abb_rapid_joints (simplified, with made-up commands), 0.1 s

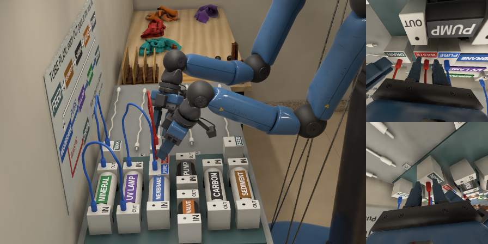R joints -15 20 93 16 -88 -32, 601 -10 104, 32 38 -87, -77 64 0, 29. L joints -8 15 100 8 -86 -15, 609 107 103, 45 -21 -87, 42 91 0, 29. Torso joints 726. Base. Camera 770 1288 848, -16 -86 -48, -98 20 -3
T_ROB_R: MoveAbsJ [-15.1,20.0,92.6,16.3,-87.7,-32.2], v10, fine, tool0;
T_ROB_R: g_MoveTo 29.4;
T_ROB_L: MoveAbsJ [-8.2,14.6,100.0,8.3,-85.7,-15.3], v10, fine, tool0;
T_ROB_L: g_MoveTo 29.4;
Set_torso [725.8];
Set_base [0.0,0.0,0.0];

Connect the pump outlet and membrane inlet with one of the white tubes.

T_ROB_R: MoveAbsJ [-13.9,17.8,98.1,12.9,-91.9,-34.6], v300, fine, tool0;
T_ROB_L: MoveAbsJ [-8.0,12.8,104.6,7.6,-89.2,-17.8], v200, fine, tool0;
Set_base [-0.2,0.0,0.0];
